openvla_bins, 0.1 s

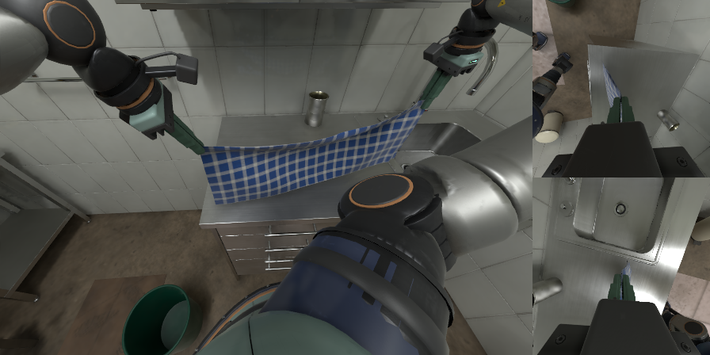R 454 -214 509, 15 53 83, 22 80 -55, 3. L -143 -64 370, 21 34 92, -26 -88 39, 2. Head -48 48. Camera 1396, 0 -67 -74

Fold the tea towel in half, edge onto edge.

128 128 128 128 128 128 7 128 128 128 128 128 128 7 128 128
